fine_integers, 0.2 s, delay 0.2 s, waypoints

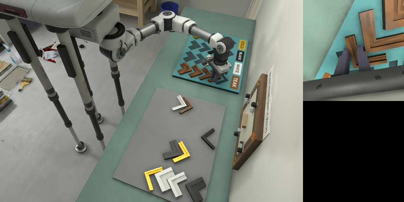R 738 180 29, 0 0 -100, -71 71 0, 17. Base. Camera 721 -730 896, -22 58 -79, 93 36 0
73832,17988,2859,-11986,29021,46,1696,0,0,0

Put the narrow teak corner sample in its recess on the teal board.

73812,18027,2758,-11995,29017,56,2393,-68,8,0
